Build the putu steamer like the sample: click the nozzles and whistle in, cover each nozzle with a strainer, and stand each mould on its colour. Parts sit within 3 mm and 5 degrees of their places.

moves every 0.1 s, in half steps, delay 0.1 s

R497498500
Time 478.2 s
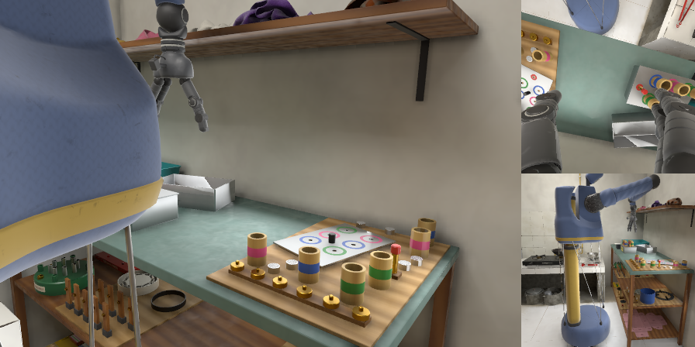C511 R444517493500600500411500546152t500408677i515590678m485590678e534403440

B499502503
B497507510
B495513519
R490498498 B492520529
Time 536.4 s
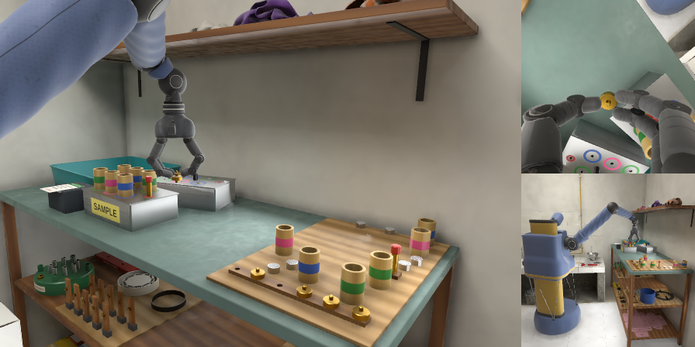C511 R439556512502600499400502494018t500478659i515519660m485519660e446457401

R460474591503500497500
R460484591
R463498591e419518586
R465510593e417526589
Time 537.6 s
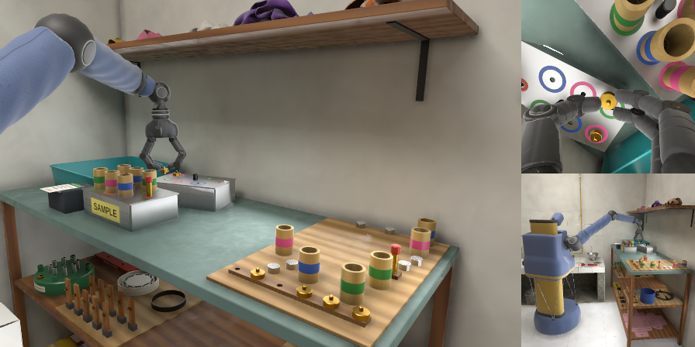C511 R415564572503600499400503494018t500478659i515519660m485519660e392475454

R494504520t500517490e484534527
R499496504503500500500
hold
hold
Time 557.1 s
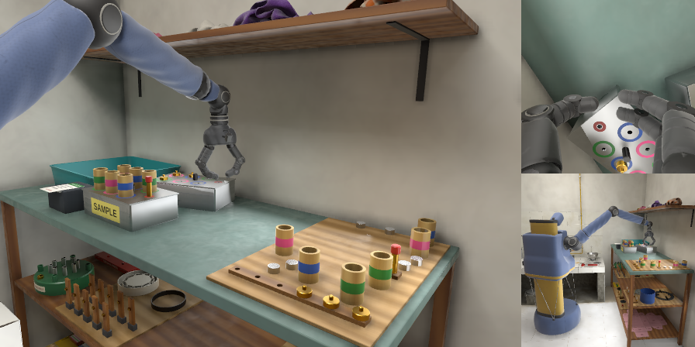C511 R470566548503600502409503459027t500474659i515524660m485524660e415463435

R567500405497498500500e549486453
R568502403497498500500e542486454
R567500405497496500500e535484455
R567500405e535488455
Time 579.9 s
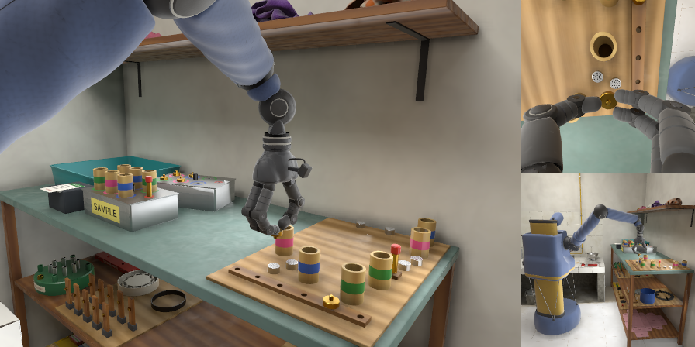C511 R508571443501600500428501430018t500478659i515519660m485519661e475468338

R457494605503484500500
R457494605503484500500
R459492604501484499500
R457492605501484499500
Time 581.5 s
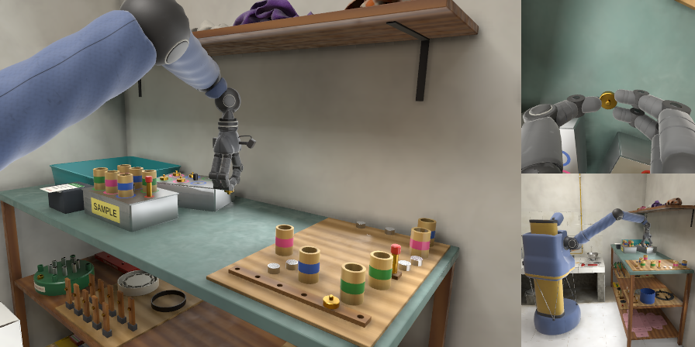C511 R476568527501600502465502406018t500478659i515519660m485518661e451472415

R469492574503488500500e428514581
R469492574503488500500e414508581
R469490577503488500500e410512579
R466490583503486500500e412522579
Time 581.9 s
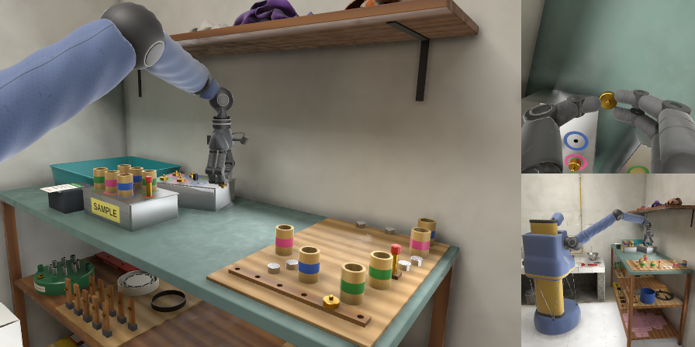C511 R470568542501600502472503404018t500478660i515519660m485518661e434473431

R465490590504486499500e415534579
R465492593504486499500e424550577
R462492596503484500500e434566575
R463492594503484500500e449578571
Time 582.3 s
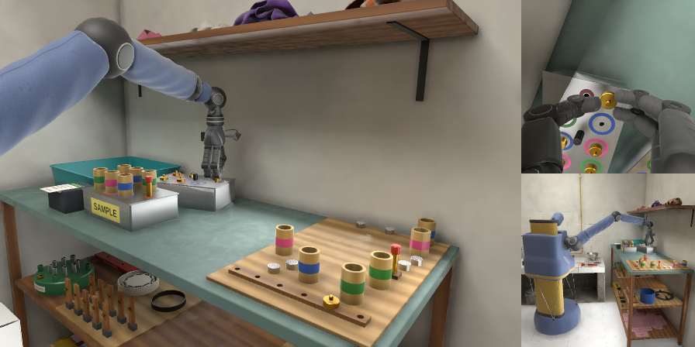C511 R462567564501600503483503401018t500478660i515519660m485518661e415478447

R466492589506486500500e468590565
R472492572506490500500e484590552
R479492551504492501500e495580538
R488492525e501562527
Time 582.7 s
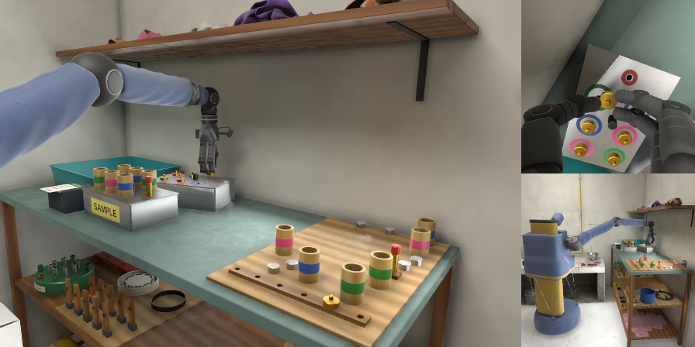C511 R454567583501600503493503400018t500478660i515519660m485518661e405493460

R496492507e505538514
R497492497503500500500e506526509
Re506526509
R499494496
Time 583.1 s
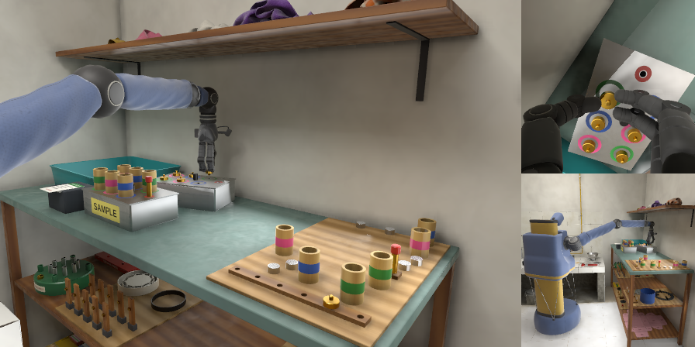C511 R453566587501600504495504400018t500478660i515519660m485518661e405498463

hold
R500502494t500521486i500484491m500484491
R500512492i500483491m500483491
R500516492t500522485m500483490
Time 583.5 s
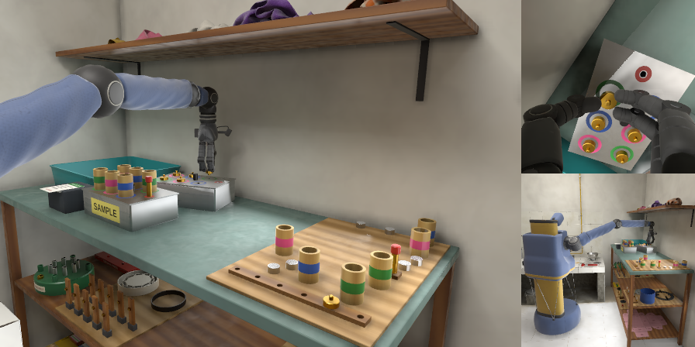C511 R453567587501600504496504400018t500478660i515519660m485518661e405498462

R499512493
R497510494
R499510496
R499514496
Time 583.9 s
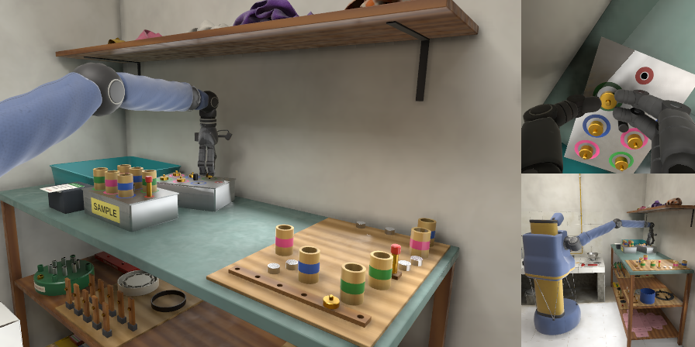C511 R453570586501600504496504400018t500478659i515519660m485518660e405497462

R499520496
R499522496
R499524496
hold
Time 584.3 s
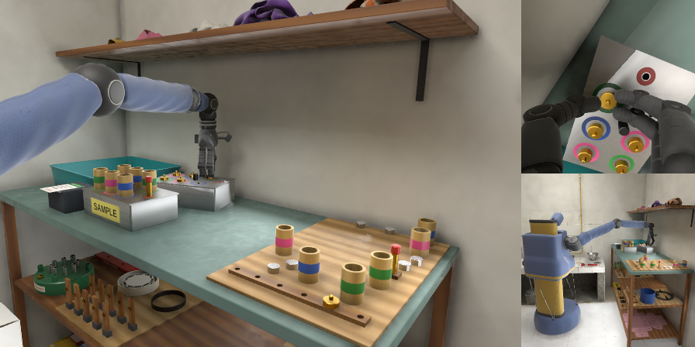C511 R453572586501600505496505400018t500478659i515519660m485518660e406497462

hold
R501506496t500521487i500482490m500482491
R501494496
R501490496
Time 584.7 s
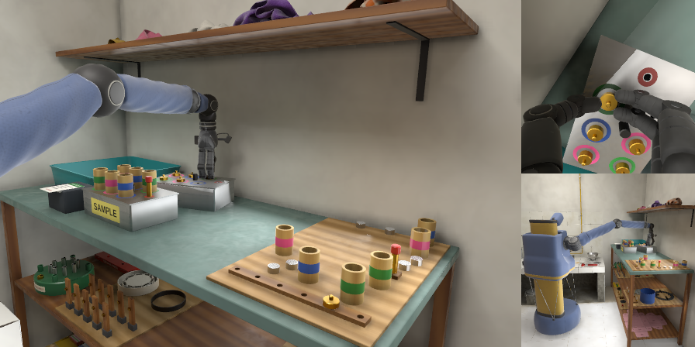C511 R453573586501600505496505400018t500479659i515519661m485519660e406498462

hold
hold
Rt500520488
R499492496t500510495i500491496m500491496
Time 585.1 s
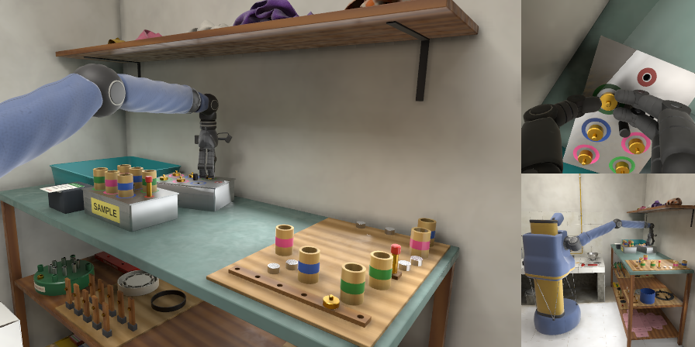C511 R453572586501600504496504400018t500479659i515519661m485519661e405497462

R499492496t500500499i500501500m500501500
R499492496t500498500i500502500m500502500
R500488494t500497500i500504500m500504500
R503476483t500495500i500505500m500505500
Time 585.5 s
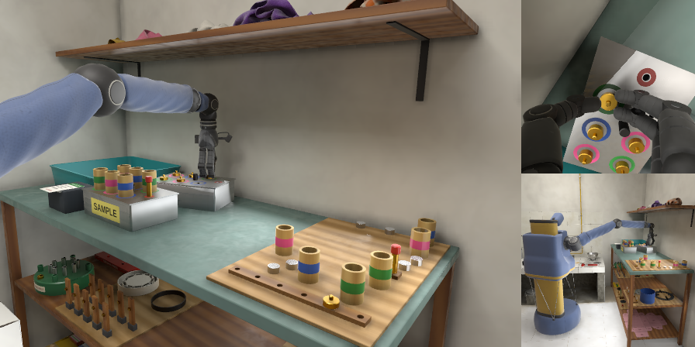C511 R454572586501600504495504400019t500478659i515520661m485520661e406497462

R508464470500498500500
R519466445500496500500t500498499e519462476
R530480421500494503500t500500499m500501499e530450462
R538492404499494501500e546446450
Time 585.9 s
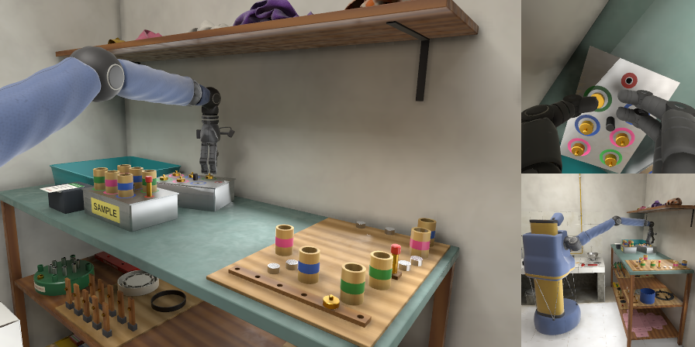C511 R457566578500600505497505400028t500474659i515524661m485524661e407489457

R543500397499494501500t500501500i500500499e555456447
R541502396497494500500e563466444
R543502395496494501500e567476443
R541500396496494501500e573486443
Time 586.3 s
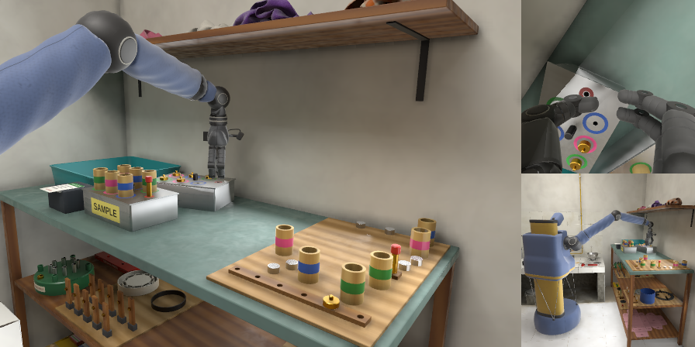C511 R465567558498600505502505400027t500474658i515524660m485524660e420474442

R538500402496494501500e572494442
R537502406496494501500e562494446
R540502406497494500500
R540500406497494500500
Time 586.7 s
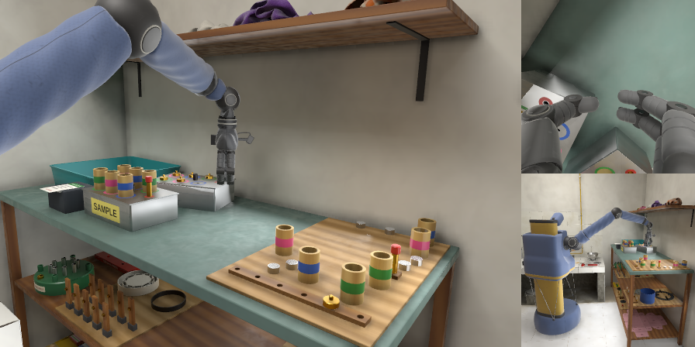C511 R474568538497600504507504400027t500475658i515524660m485524660e437468425

R540498400496494501500
R541500396497494503500
R543500395499494501500
R546500392497494500500
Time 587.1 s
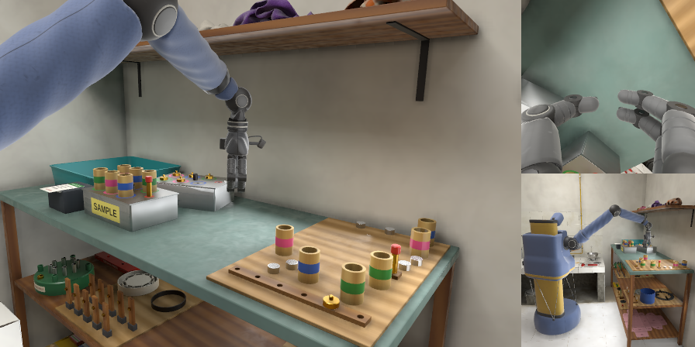C511 R483568517496600504511504401027t500475659i515524660m485524660e448463407

R544500390496494501500
R543500392497494503500
R543502392497492503500
R546500392497492500500e525494431
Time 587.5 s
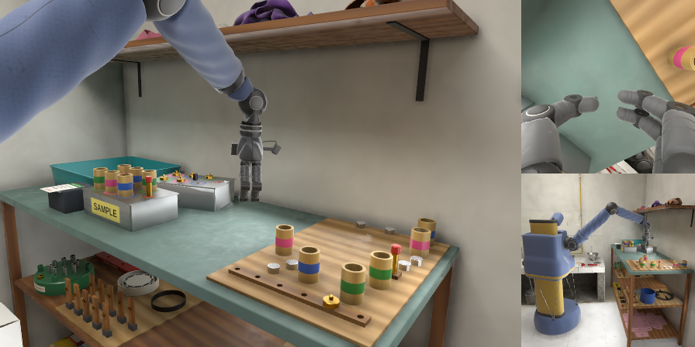C511 R492569494494600503516504401027t500475659i515524660m485524660e457459387

R546500392497494500500
R544500390496494501500
R543498392496492501500
R544500393499492501500
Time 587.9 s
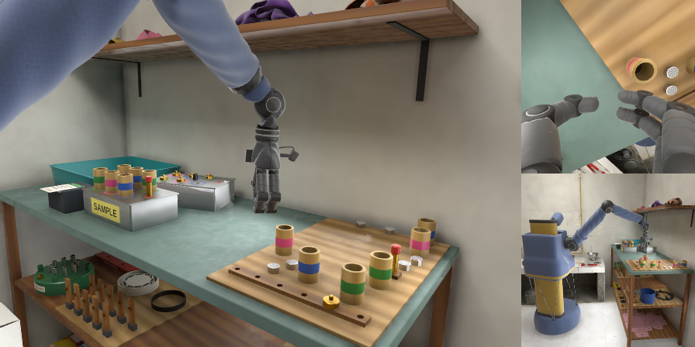C511 R502570471493600501521502402027t500475659i515524660m485524660e461456369

R544500393499494501500
R546500392497494500500
R543500392496494501500
R544500393497494503500
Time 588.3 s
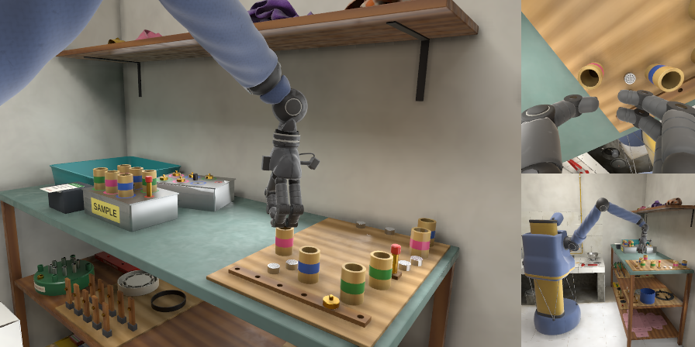C511 R512571448492600500526502403027t500475659i515524660m485524660e461453353

R544500393499492501500e501498452
R544500393497492500500e499498456
R544500393497494500500e509508452
R541502396497494500500e534536437
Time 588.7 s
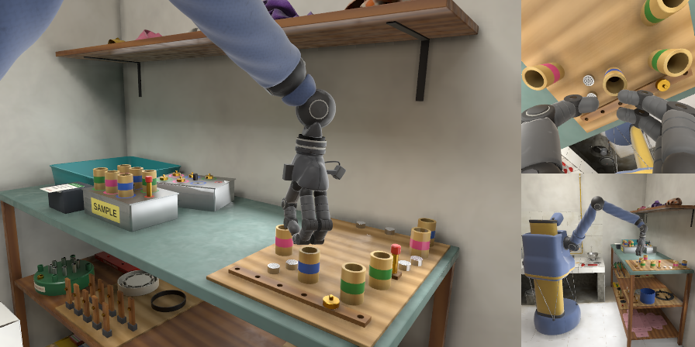C511 R521572425491600499531502405027t500475659i515524660m485524660e460451340

R540502400497494500500e554562423
R538502404496494501500e561576425
R532500418496494501500e553572440
R522500442e540558464
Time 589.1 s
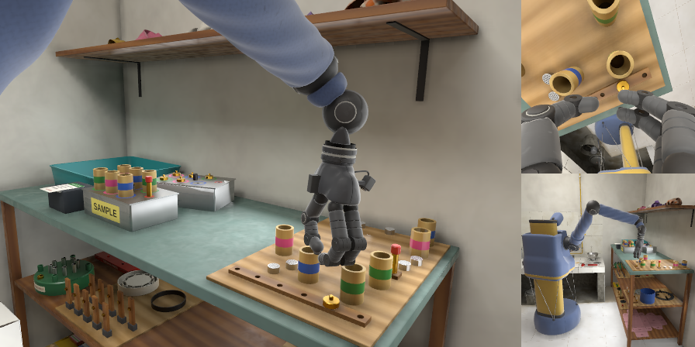C511 R530573404490599498535502406027t500475658i515524660m485524660e468461321

R510498468497498500500e526536489
R502498490497498500500e515518507
hold
hold
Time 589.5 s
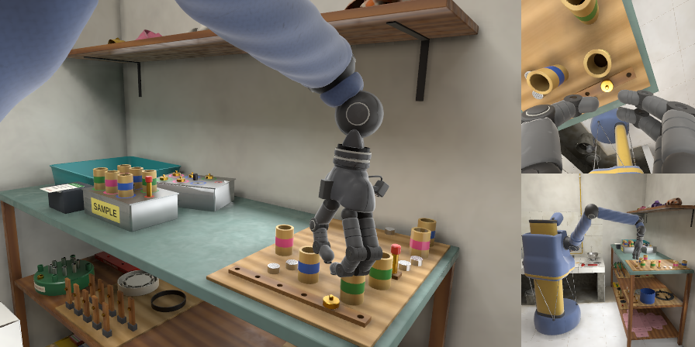C511 R532573398490599497537501407027t500475659i515524660m485524660e473469313

hold
R497508503e503500517
R496524504e500494523
R496544504e498490527
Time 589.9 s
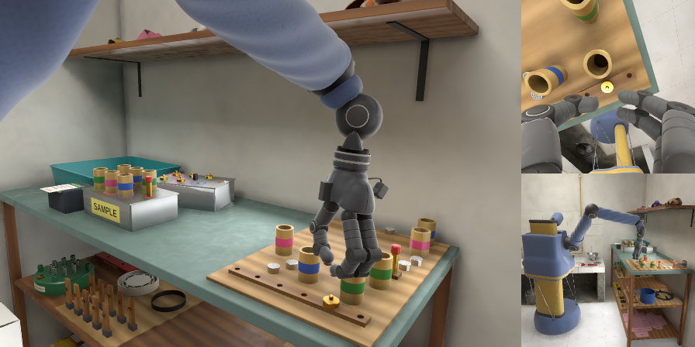C511 R532575398490599497537501407027t500475659i515524660m485524660e473468315

R496554504e507502521
R499552501
R499544501
R497526500
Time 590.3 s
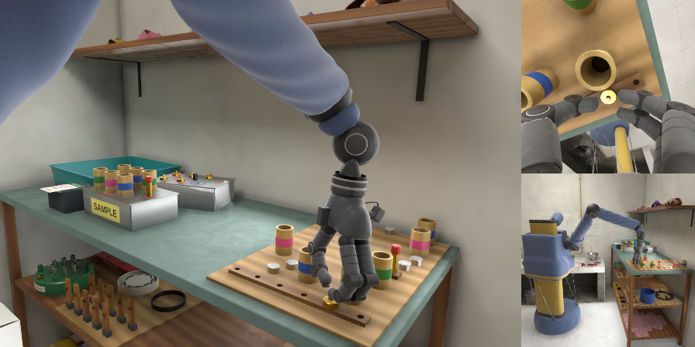C511 R532586399489599496537500407027t500475659i515524660m485524660e473468317

R497510500
R497500500
hold
R497498500t500504500i500496500m500496500
Rt500505500i500495500m500495500
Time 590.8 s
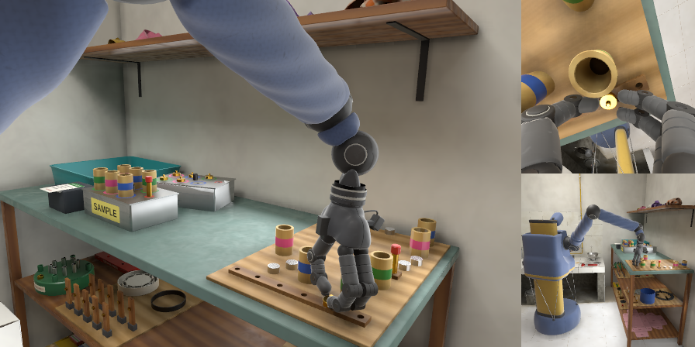C511 R532589399490599496537501407027t500475658i515524660m485524660e474470317

R497498500
Rt500503500i500495500m500495500
Rt500498500i500495500m500500501
Rt500499500i500500501m500499500
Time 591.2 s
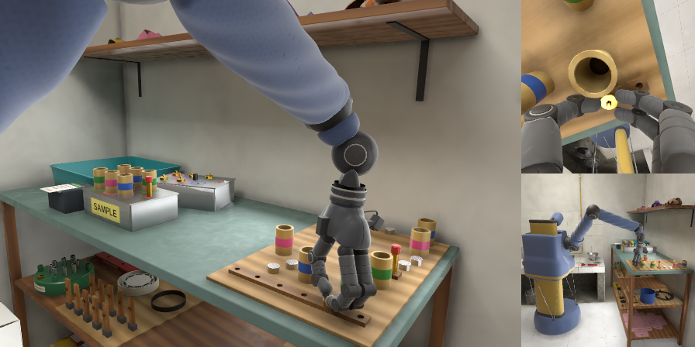C511 R532589399490599497537501407019t500478659i515519660m485521660e474470316

Rt500505497i500496498m500496498
Rt500512495i500492496m500491496
Rt500508496i500495497m500493497
Rt500509495i500493496m500492496
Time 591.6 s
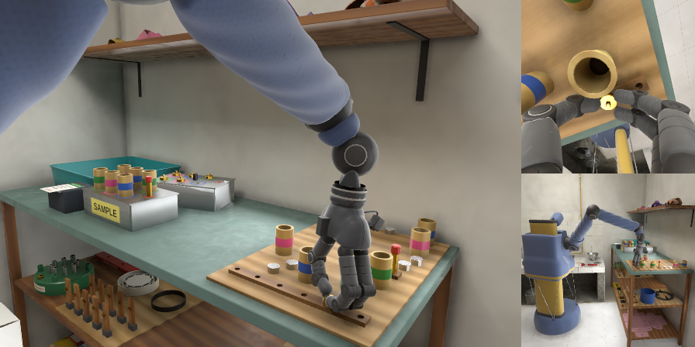C511 R532589399490599497537501407018t500478659i515517660m485520660e474470316

Rt500511494i500492496m500490495
hold
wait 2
R499480501
R496460504
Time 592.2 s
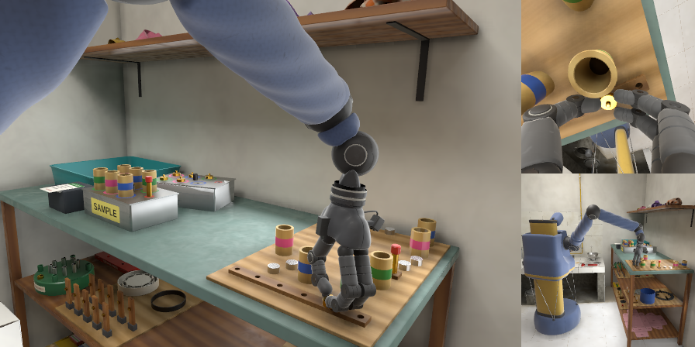C511 R532589399490599497537501407018t500478659i515517660m485520660e474470316

R488440517500502500500
R480432534500504500500
R468438562500506500500t500513493i500490495m500489495
R456452584500508500500t500515492i500489494m500487494e505496551
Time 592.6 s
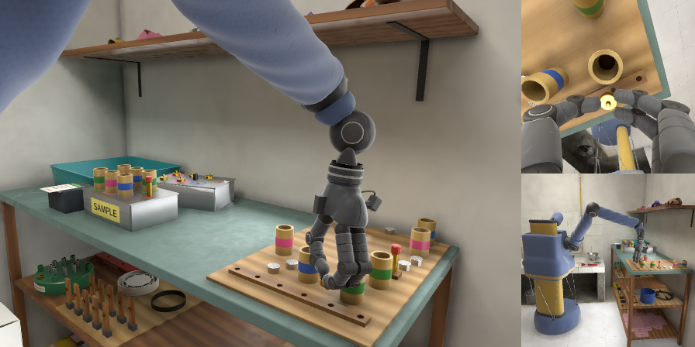C511 R530579402490599497535501406018t500478659i515517660m485520660e471465319

R449468597500510500500t500516490i500488493m500486493e513508557
R446476600501512501500
R446484600501512501500
R446490600501510501500i500488494
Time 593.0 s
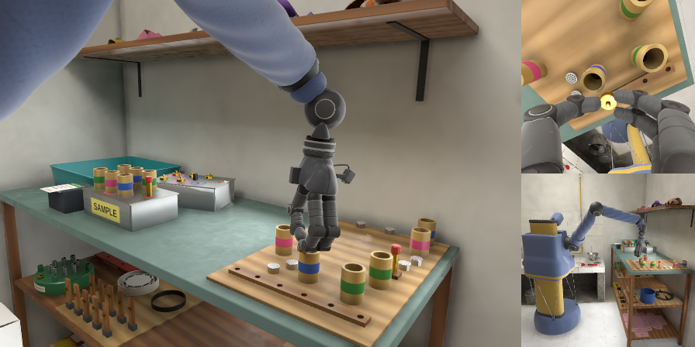C511 R521571421490599498528501404018t500478659i515517660m485520661e471464329

R446494600503510500500e506504572
R445496601503512500500e497496578
R445494598503512500500
R446496600503510500500
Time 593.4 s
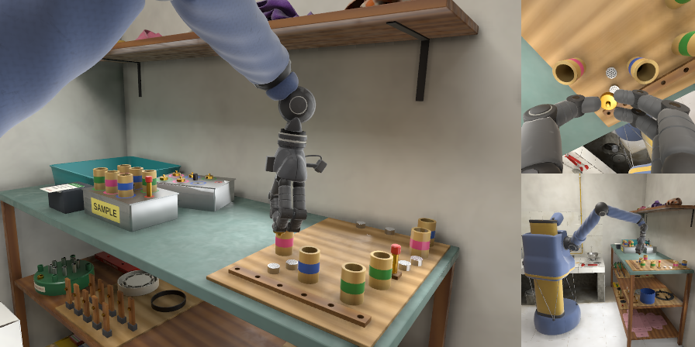C511 R511570440490599499522501402018t500478659i515517660m485520661e471463343

R448496598503510500500
R446496600501510501500
R448494598501512501500
R448494598503512500500
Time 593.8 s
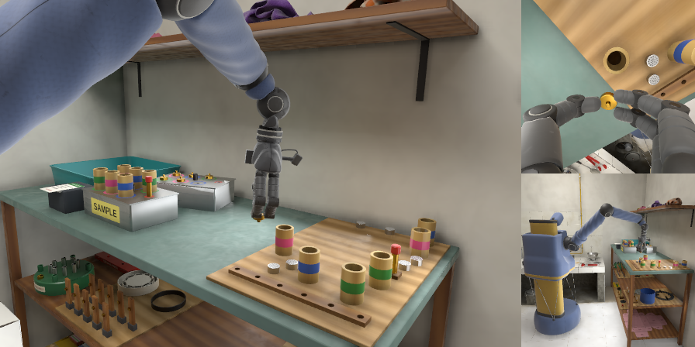C511 R499569465489599500513501401018t500478659i515517660m485520661e471465359

R448494598503510500500
R445494598503510500500
R446494597503512500500
R448494598503512500500
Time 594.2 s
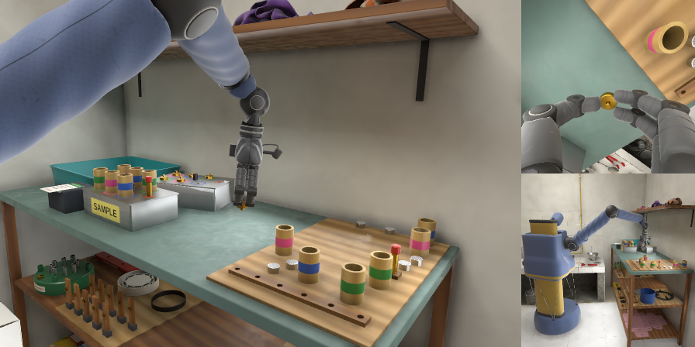C511 R487569486489599501505501400018t500478659i515517660m485520661e469468377

R449494597503510500500e482528590
R448494595503510500500
R449494594503510500500
R450494590503510500500
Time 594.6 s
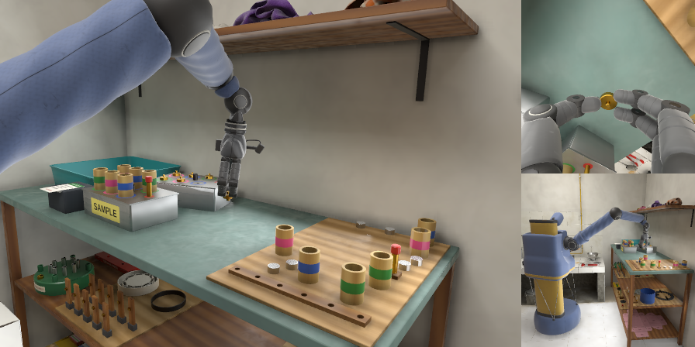C511 R476568508490599502497502400018t500478659i515517660m485520661e463471395

R455492586504510501500
R456494581504510501500
R458494580503510500500
R458494580503508500500e437508578
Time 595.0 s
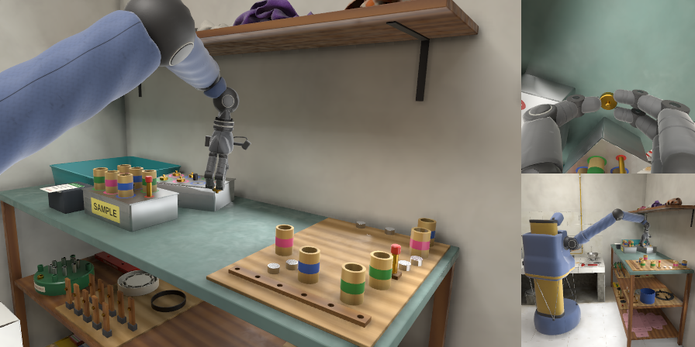C511 R467568527489599504489502401018t500478659i515517660m485520661e454473412

R456492581504508499500e424498574
R455490583504510499500e415498574
R452490586503510500500e414506575
R452492586503510500500e421522579
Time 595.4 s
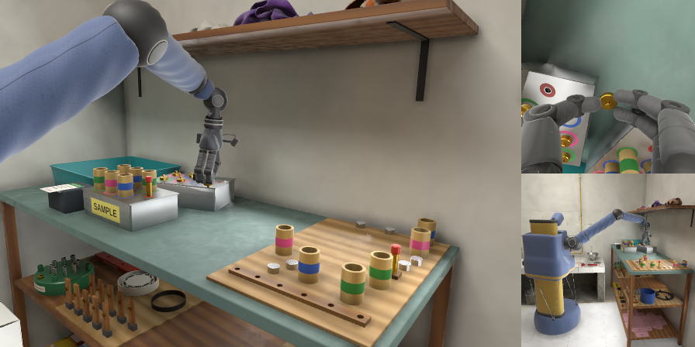C511 R457568545490599505482503402018t500478659i515517660m485520661e437472428

R456494584503510500500
R465494567
R474492548504504499500
R485490522
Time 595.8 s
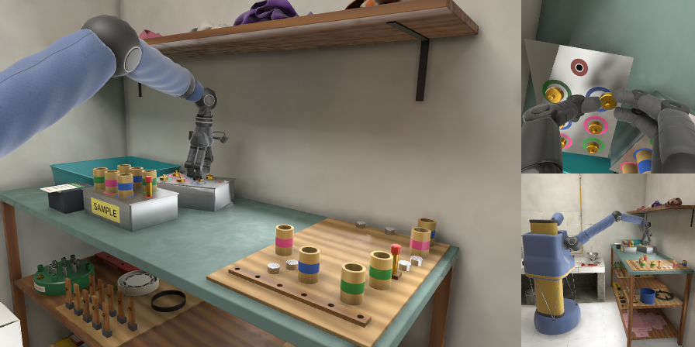C511 R448568563491599505476502403018t500478659i515517660m485520661e421477443

R494492506503502500500
hold
hold
hold
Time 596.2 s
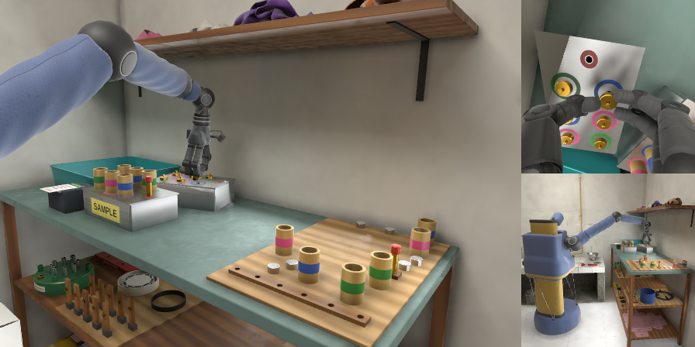C511 R446567567491599506475504403018t500478659i515517660m485520661e418478446

hold
R500494494
R502494493
R502494493
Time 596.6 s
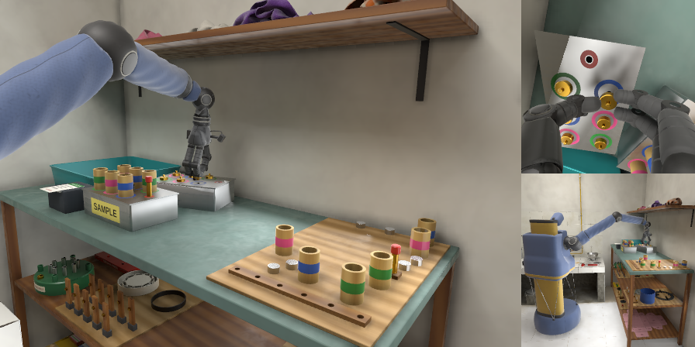C511 R446567566491599507475504403018t500478659i515517660m485520661e419478445

hold
hold
R499498499
R499500499
R499500499
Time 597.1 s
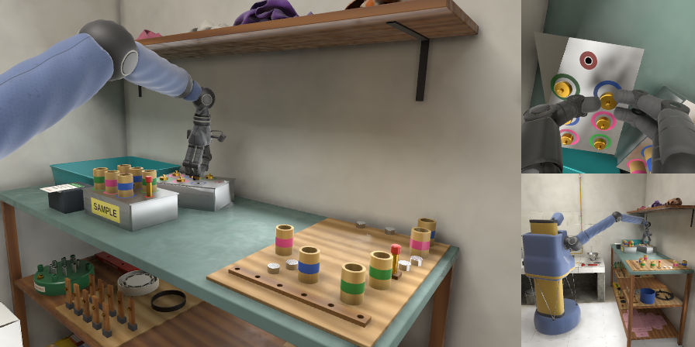C511 R447567566491599507475504403018t500478659i515517660m485520661e419478445

hold
hold
R499500496t500519487i500487493m500484492
R499506496t500521485i500485492m500482490
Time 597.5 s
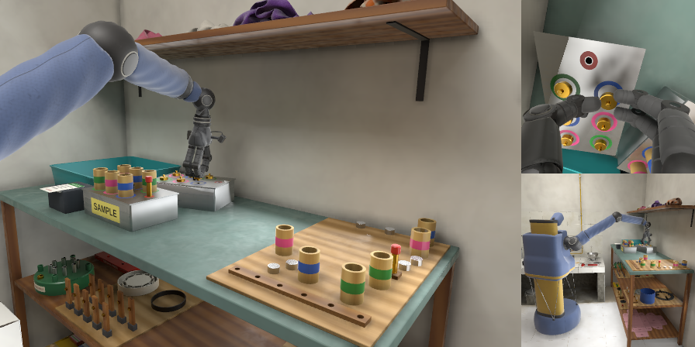C511 R447567566491599507475504403018t500478659i515517660m485520661e419478445

R499508499t500522485
R499508499i500484492
R497510497
R499510496
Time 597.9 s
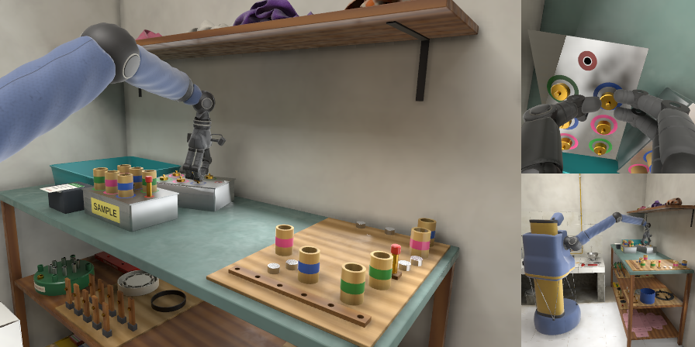C511 R447570566491599506475504403018t500478659i515517660m485520660e420479446

R499514496
R499518496
R499520496
R499516496
